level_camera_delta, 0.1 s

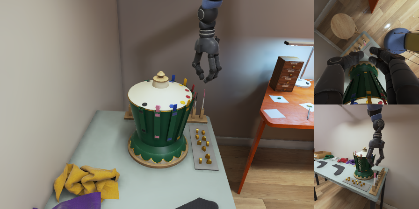R 226 373 863, 11 99 -2, 63 -8 -77, 13, tips 0 -18 176, 15 17 178, -15 17 178. Base. Camera 619, 1 52 85, 100 -3 0

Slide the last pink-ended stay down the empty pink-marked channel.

R506524508501498500501t500500500i500500500m500500500
